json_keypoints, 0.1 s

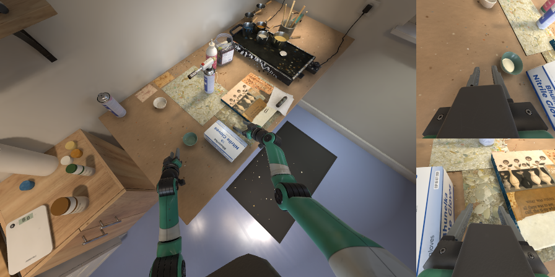R 504 -347 27, 75 7 -66, 10 -100 0, 60. L 500 49 57, 70 -21 -68, 6 -93 36, 28. Base. Camera 251 -24 755, 33 -15 -93, -43 -91 0
{"right": {"points": [413.7, -356.2, 105.8, 499.8, -307.5, 26.9, 507.5, -387.1, 26.7]}, "left": {"points": [416.0, 74.3, 138.7, 501.7, 26.7, 65.5, 498.7, 71.1, 48.6]}, "base": [0.0, 0.0, 0.000]}

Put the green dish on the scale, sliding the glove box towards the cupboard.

{"right": {"points": [413.7, -356.3, 105.7, 499.7, -307.5, 26.9, 507.4, -387.1, 26.6]}, "left": {"points": [423.0, 66.3, 138.7, 507.8, 17.1, 65.5, 505.6, 61.6, 48.6]}, "base": [0.0, 0.1, 0.000]}
